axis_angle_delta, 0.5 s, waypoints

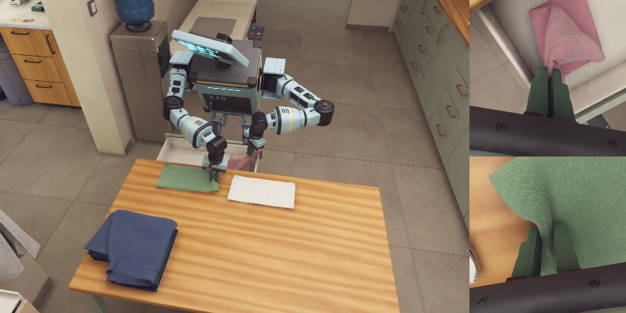R 592 30 817, 4 -10 -99, 4 -99 10, 15. L 409 175 837, 1 -20 -98, -64 -75 14, 3. Base. Camera 1671 326 2033, -71 -13 -69, -17 98 0

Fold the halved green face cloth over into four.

right position: 0.0 -0.7 -0.3; rotation: 0.97 0.23 0.03 0.3; gripper: 0.5
left position: 0.0 0.0 0.0; rotation: -0.28 0.24 -0.93 0.2; gripper: 0.0
base: 0.0 0.0 0.0
